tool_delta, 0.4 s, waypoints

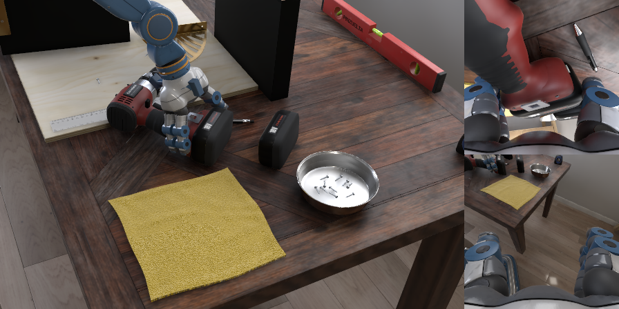R -162 599 301, 58 49 66, 78 -10 -61, 115, tips 0 -72 116, 15 70 117, -15 70 117. L -33 729 927, 37 92 -13, 59 -13 80, 111, tips 0 69 117, 15 -64 119, -16 -66 119. Camera 1546, 3 66 75, 100 -4 0

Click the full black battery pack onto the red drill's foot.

R500500500 L501500502500500500487t500501500i500500501m500501501
